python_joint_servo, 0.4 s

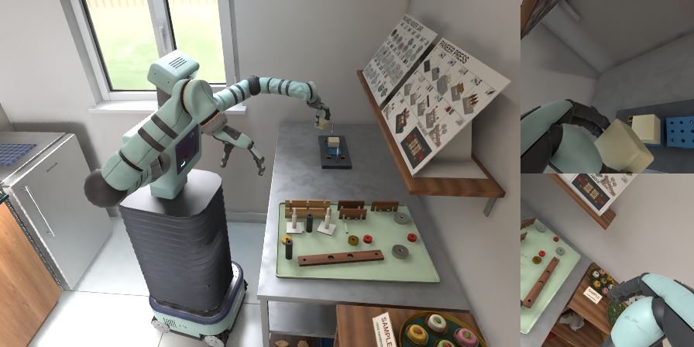R joints 113 92 -58 100 137 -118 77, 455 -326 436, 0 0 -100, 100 0 0, 81, tips 13 -10 103, 18 89 104, 3 90 105. L joints 71 85 -55 89 92 -103 110, 555 501 177, -1 0 -100, -55 -83 0, 47, tips 13 -9 105, 20 -69 105, 5 -68 105. Torso joints 232. Base. Camera 706 -945 874, -26 78 -57, 96 29 -4
right.servo_j([1.974, 1.604, -1.008, 1.743, 2.386, -2.060, 1.340])
right.gripper.move(0.081)
right.move_thumb(0.013, -0.010, 0.103)
right.move_index(0.018, 0.089, 0.104)
right.move_middle(0.003, 0.090, 0.105)
left.servo_j([1.231, 1.478, -0.965, 1.545, 1.599, -1.794, 1.921])
left.gripper.move(0.047)
left.move_thumb(0.013, -0.009, 0.105)
left.move_index(0.020, -0.069, 0.105)
left.move_middle(0.005, -0.068, 0.105)
torso.move(0.232)
base.move(0.000, 0.000, 0.000)

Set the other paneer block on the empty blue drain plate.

left.servo_j([1.134, 1.450, -0.915, 1.494, 1.489, -1.496, 1.536])
left.gripper.move(0.032)
left.move_thumb(0.013, -0.015, 0.105)
left.move_index(0.020, -0.067, 0.105)
left.move_middle(0.005, -0.065, 0.105)
